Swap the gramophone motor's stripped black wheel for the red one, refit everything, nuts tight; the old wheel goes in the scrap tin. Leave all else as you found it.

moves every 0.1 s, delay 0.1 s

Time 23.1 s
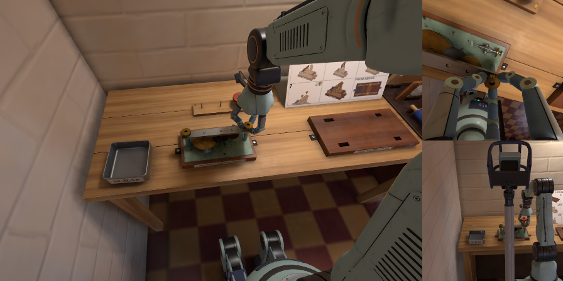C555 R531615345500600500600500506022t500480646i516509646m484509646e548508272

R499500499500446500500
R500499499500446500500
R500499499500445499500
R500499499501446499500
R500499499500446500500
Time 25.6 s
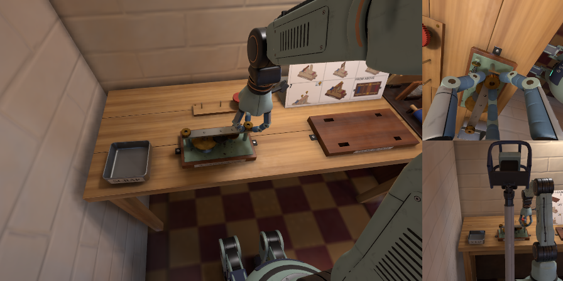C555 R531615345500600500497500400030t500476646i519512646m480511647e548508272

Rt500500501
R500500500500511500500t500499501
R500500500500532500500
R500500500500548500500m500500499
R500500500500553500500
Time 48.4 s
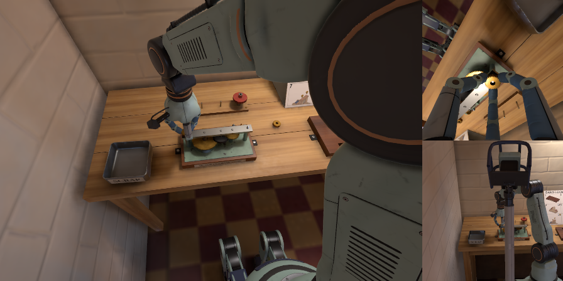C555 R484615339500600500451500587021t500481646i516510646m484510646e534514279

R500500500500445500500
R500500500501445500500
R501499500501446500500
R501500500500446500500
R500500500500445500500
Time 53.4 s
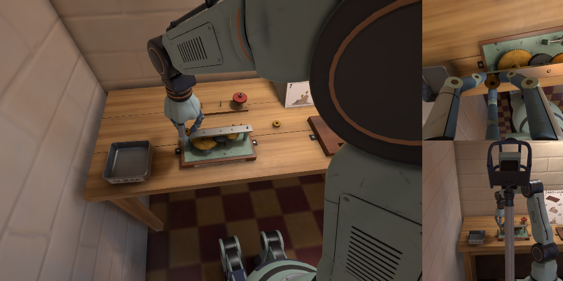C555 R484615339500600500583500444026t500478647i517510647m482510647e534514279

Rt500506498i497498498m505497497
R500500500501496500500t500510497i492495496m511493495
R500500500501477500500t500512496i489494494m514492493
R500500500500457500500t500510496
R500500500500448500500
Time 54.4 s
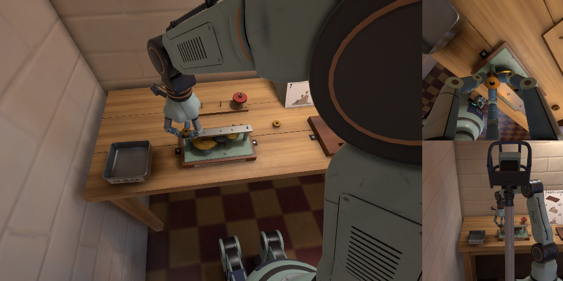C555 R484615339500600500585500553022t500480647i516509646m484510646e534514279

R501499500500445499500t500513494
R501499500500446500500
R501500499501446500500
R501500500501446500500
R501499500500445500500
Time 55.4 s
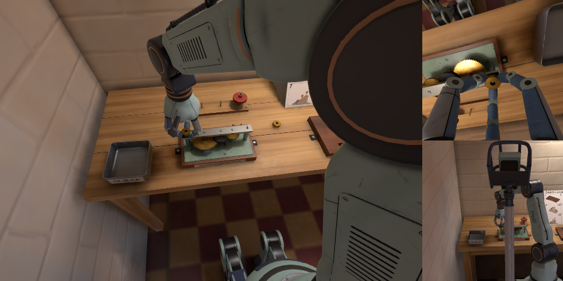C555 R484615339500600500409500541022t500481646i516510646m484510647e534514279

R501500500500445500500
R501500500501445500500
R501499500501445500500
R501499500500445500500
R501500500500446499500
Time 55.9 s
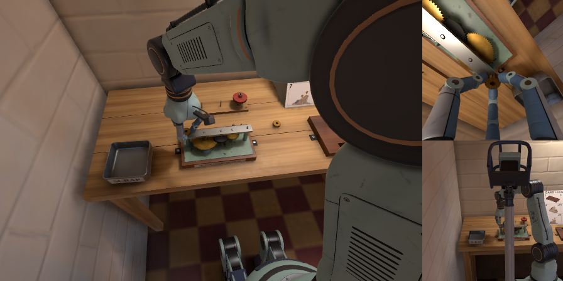C555 R484615339500600500418500443022t500481646i516510646m483510647e534514279

R501500500501446500500
R501499500501446500500
R501499500501447500500t500509496i488492493m513492493
R500500500500445499500t500503499i496497498m505497498
R500500500500449499500t500499500i501501500m499501500
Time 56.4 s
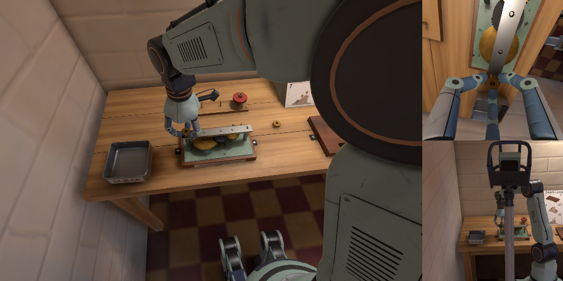C555 R484615339500600500506500400022t500481646i516510646m483510647e534514279

R500500500500468500500t500497500i503502500m498502500
Rt500496500i504502500m497503500
R500500500500498500500
Rm497502500
Rm498500500
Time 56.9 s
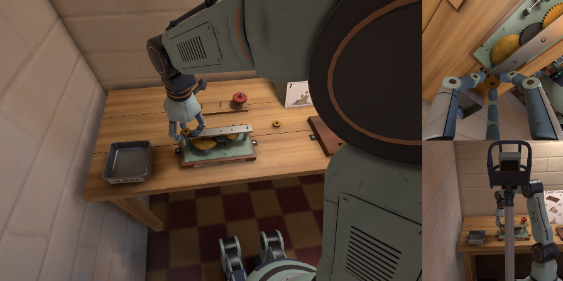C555 R484615339500600500543500410031t500476647i519512646m480512647e533514279

R500500500500504500500i501500501
R500500500500523500500
R500500500500544500500i501500500
R500500500500553500500
R500500500500554500500
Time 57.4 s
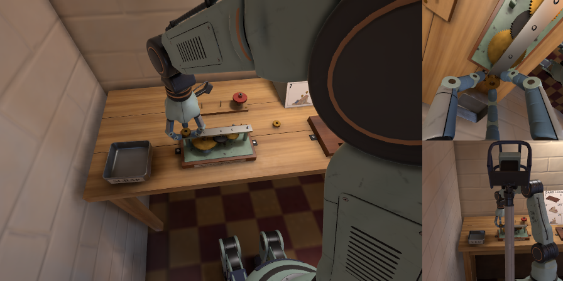C555 R484615339500600500501500400033t500476647i521513647m478512647e534514279

R500500500500555500500i501500500
R500500500500555501500
R500500500499555501500t500499500
R500500500499554500500
R500500500499555500500
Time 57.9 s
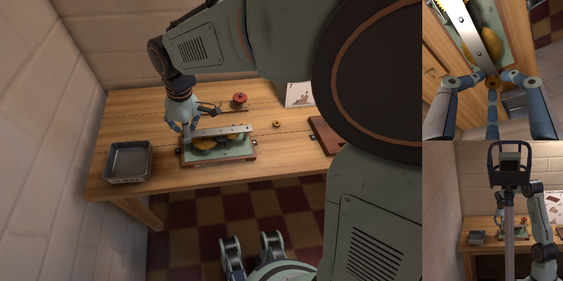C555 R484615339500600500415500448034t500475647i521512646m478512647e534514279

R500500500500554500500
R500500500500553500500
R500500500499554500500
R500500500499554500500
R500500500500555500500
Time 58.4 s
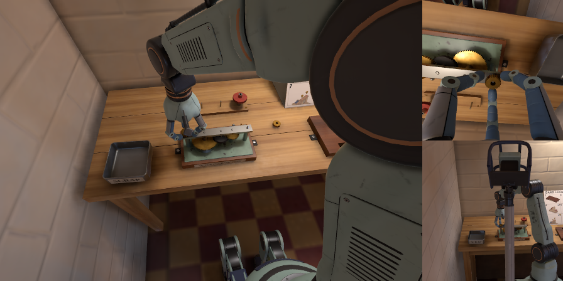C555 R484615339500600500407500536034t500475647i521512646m478512647e534514279

R500500500500555500500
R500500500500555501500
R500500500500554501500
R500500500499554500500
R500500500499555500500
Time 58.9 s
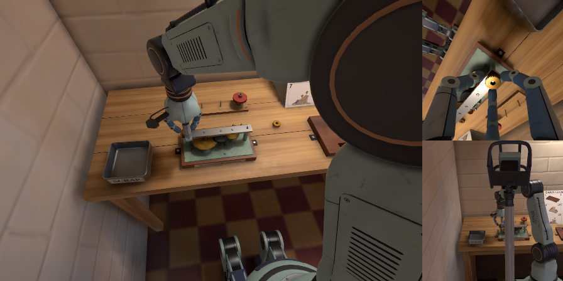C555 R484615339500600500483500598034t500475647i521512646m478512647e534514279

R500500500500555500500
R500500500500554500500
R500500500500554500500
R500500500500554501500
R500500500500555501500
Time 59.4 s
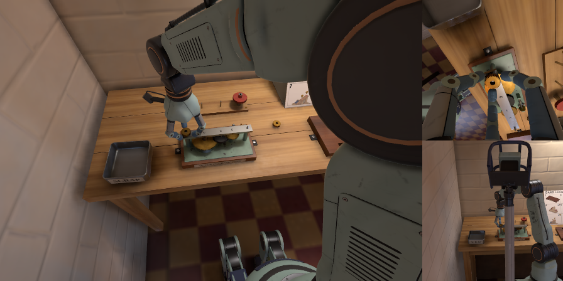C555 R484615339501600500576500566034t500475647i522512646m478512647e533514279

R500500500499555500500
R500500500499554500500t500505500i496498500m506497499
R500500500500554500500
R500500500500551500500t500505500i496498500
R500500500500530500500t500503500i496497500m504498500
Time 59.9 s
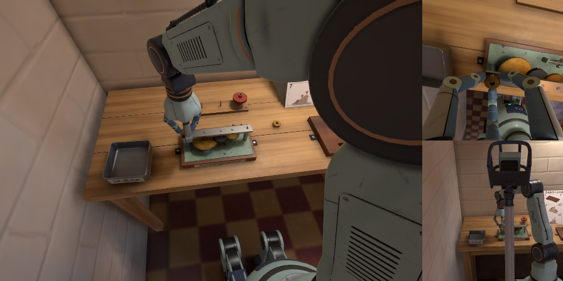C555 R484615339500600500592500460027t500478647i519511647m482510647e534514279

R500500500500511500500t500500499i496497500m499500500
Rt500506497i494497497m505496497
Rt500511496i489495494m511492494
R500500500500496500500t500511496i489495494m512492494
R500499500500477500500
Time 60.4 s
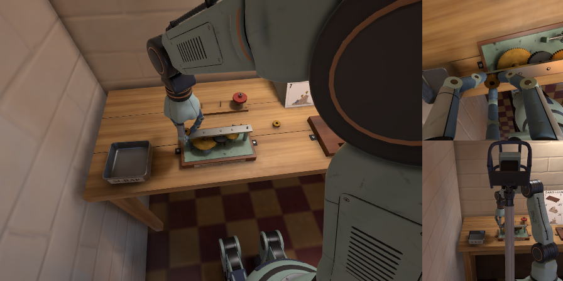C555 R484615339500600500583500444024t500479646i517510646m483511646e534514279

R500499500500457500500i490494495
R500500500500447500500i491493495
R500500500501446500500t500511495i490491494m513493493
R500499500501447500500t500512495i488490493m515492493
R500499499500446500500t500513494i486490492m516491491
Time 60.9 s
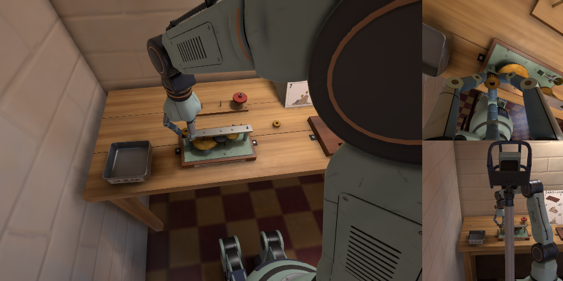C555 R484615339500600500599500515023t500480647i516511646m483509646e534514279

R500499500500445500500
R501499500501445500500
R501499499501446500500i486490492
R500499499500447499500
R500499500500447499500
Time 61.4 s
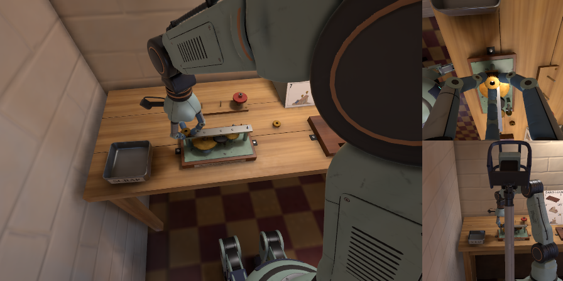C555 R484615339500600500538500593022t500480646i516510646m484509646e534514279

R501499500500446500500
R501499499501445500500
R501499499501446500500i486489491m516493492
R501499500500445500500
R501499500500445499500
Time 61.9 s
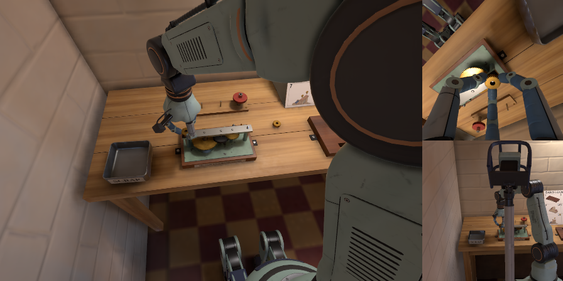C555 R484615339500600500441500581022t500481646i516511646m484509646e534514279

R501499500501445499500
R501499500501446500500
R501499500500446500500
R501499500500445500500
R501499500500445500500
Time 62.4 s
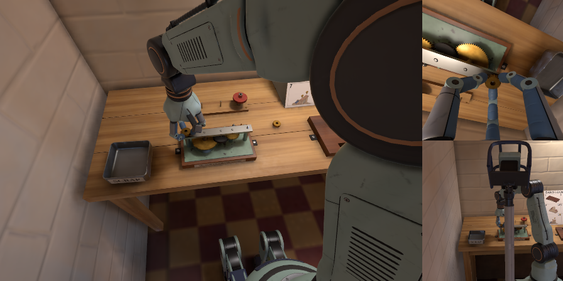C555 R484615339500600500402500482022t500481646i516511646m484510646e534514279

R501499500501445500500
R501499500501446500500
R501499500501446500500
R501499500501445499500
R501499500501446499500t500509497i489491494m513494494
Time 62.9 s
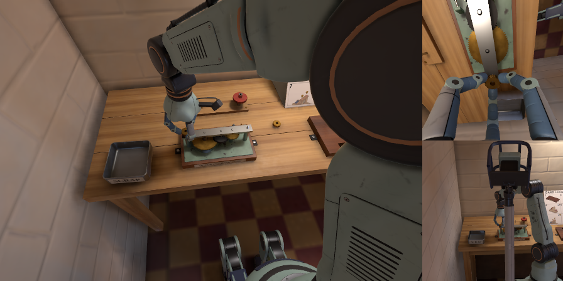C555 R484615339500600500466500406022t500481646i516511646m483510646e534514279

R501499500500446500500t500503499i496497498m505498498
R501499500500450500500t500499500i501501500m499501500
R501500500500468500500t500497499i503502500m498502500
R500500500t500497499i504502500m498502499
Ri503501500
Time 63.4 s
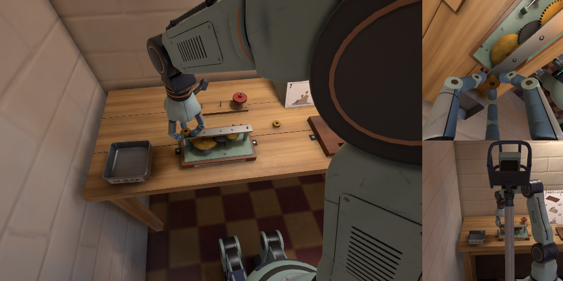C555 R484614339500600500543500410027t500478646i517512646m481511647e534514279

Rt500499500m499501500
R500500500500504500500i501500500m499501500
R500500500500523500500t500499501i501500501m499501501
R500500500500543500500i502500501m499501501
R500500500500553500500
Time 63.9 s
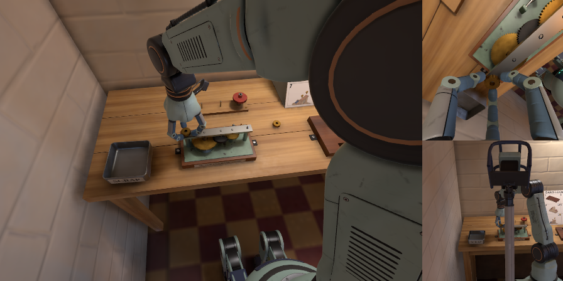C555 R484614339500600500521500402032t500476646i520513646m479512646e534514279

R500500500500554500500t500499500i501500500m499500500
R500500500500554500500
R500500500499553500500
R500500500499554500500
R500500500500554500500
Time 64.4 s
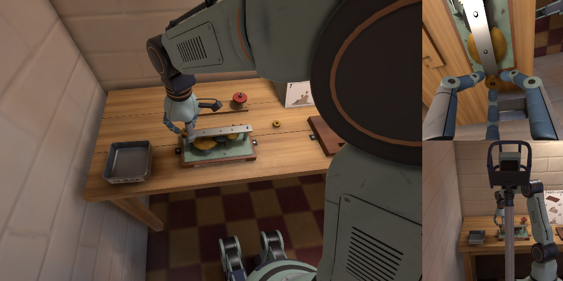C555 R484614339500600500427500431034t500475647i522513647m478513647e534514279

R500500500500554500500
R500500500500554501500
R500500500499554501500
R500500500499554500500
R500500500499555500500
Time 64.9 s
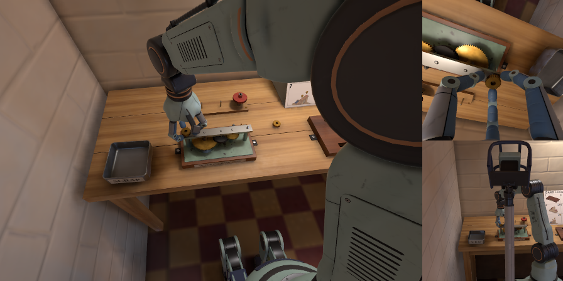C555 R484614339500600500404500527034t500475647i522513647m478513647e534514279

R500500500500554500500
R500500500500554500500
R500500500500554500500
R500500500500555500500
R500500500499554501500
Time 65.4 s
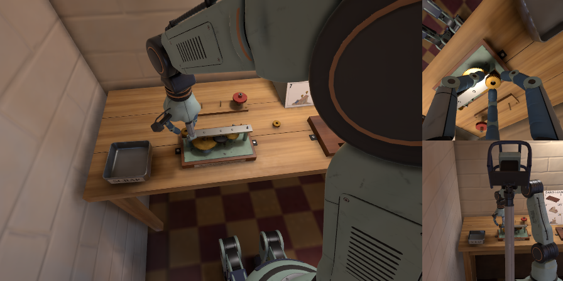C555 R484614339501600500473500596034t500475647i522513647m478513647e534514279

R500500500499554501500
R500500500500554500500
R500500500500555500500
R500500500500554500500
R500500500500554500500
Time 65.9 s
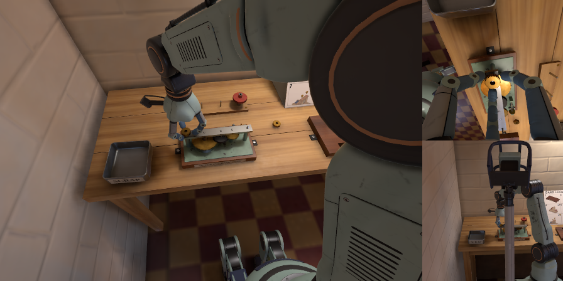C555 R484614339500600500569500573034t500475647i522513647m478513647e534514279

R500500500500554500500
R500500500499554500500
R500500500499555501500t500505500i496497500m504497500
R500500500500555500500
R500500500500551500500t500505500i496497500m504498500
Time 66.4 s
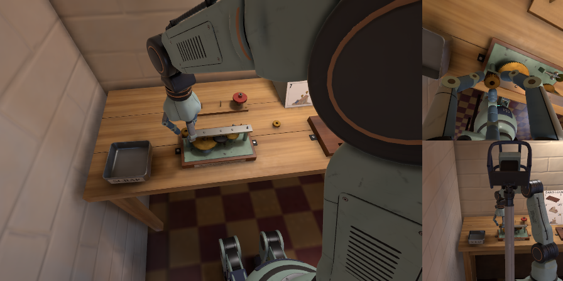C555 R484614339500600500598500479030t500477647i520512647m480511647e534514279

R500500500500532500500t500500499i495497500m505498500
Rt500499500i495498500m505498500
Rt500503499i497499499m503498499
R500500500500500500500t500509497i491496495m509495495
Rt500514495i485492491m515491491
R500500500500496500500t500514494i483491490m517490490
